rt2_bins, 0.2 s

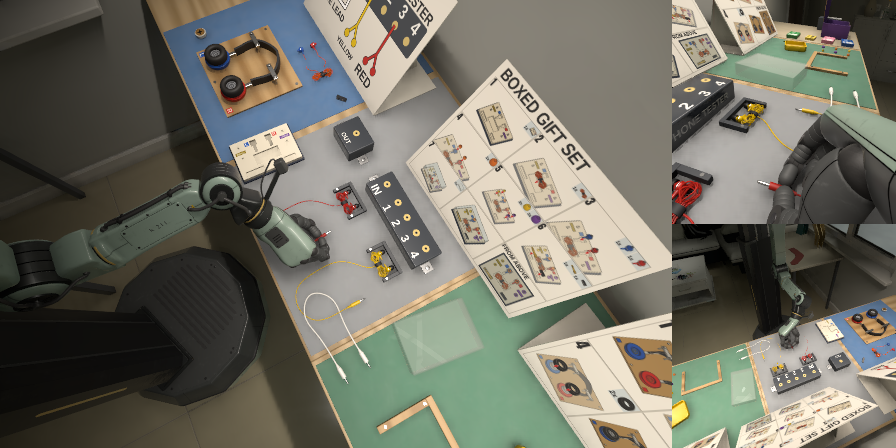R 487 -284 786, 46 -18 -87, -36 -93 1, 0, tips 22 43 128, 25 64 131, 8 53 82, -13 48 73. Camera 367 -433 1532, 22 19 -96, 67 -75 0

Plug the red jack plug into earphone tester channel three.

0 130 126 140 118 131 138 255 128 127 129 128 130 129 128 128 127 128 129 126
